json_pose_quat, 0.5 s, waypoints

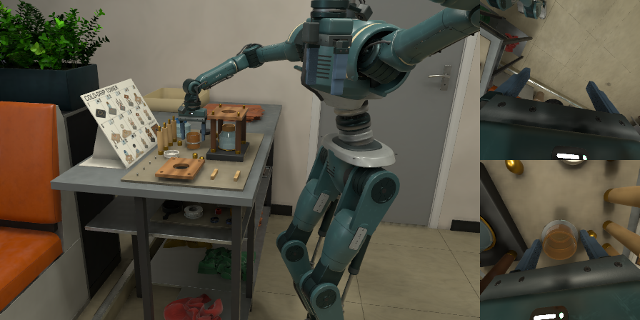R 450 -444 57, 0 0 -100, 93 -38 0, 75. L 290 420 413, 0 0 -100, 0 100 0, 110. Base. Camera 632 1150 534, -22 -91 -34, -97 23 2
{"right": {"position": [0.450, -0.444, 0.057], "rotation": [0.001, 0.830, 0.557, -0.002], "gripper": 0.075}, "left": {"position": [0.290, 0.420, 0.413], "rotation": [0.000, 0.000, 1.000, 0.000], "gripper": 0.110}, "base": [0.000, 0.000, 0.000]}

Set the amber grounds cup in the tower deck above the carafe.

{"right": {"gripper": 0.045}}
